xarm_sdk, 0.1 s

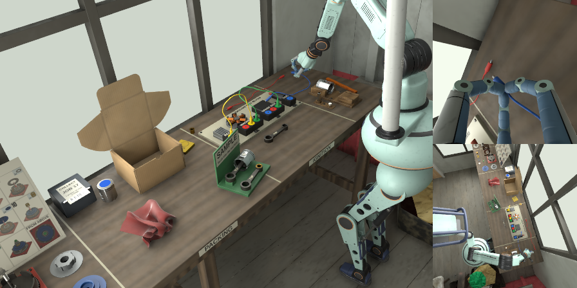R 570 -183 46, 59 -3 -81, -81 2 -59, 3, tips 0 -9 129, 8 3 132, -10 4 132. Base. Camera -496 1326 947, 62 -53 -58, -70 -70 -11
arm.set_servo_cartesian([569.8, -182.7, 46.1, -144.0, -0.7, -92.2])
arm.set_gripper_position(21)
arm.move_thumb(0.0, -9.3, 129.4)
arm.move_index(8.2, 3.1, 132.3)
arm.move_middle(-10.4, 4.0, 131.9)
base.move(0.0, 0.0, 0.0)

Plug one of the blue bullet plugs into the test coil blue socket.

arm.set_servo_cartesian([569.7, -182.7, 45.9, -144.0, -0.7, -92.2])
arm.set_gripper_position(0)
arm.move_thumb(0.0, -8.1, 129.8)
arm.move_index(1.6, 1.0, 128.1)
arm.move_middle(-3.3, 2.4, 128.0)
base.move(0.0, -0.1, 0.0)
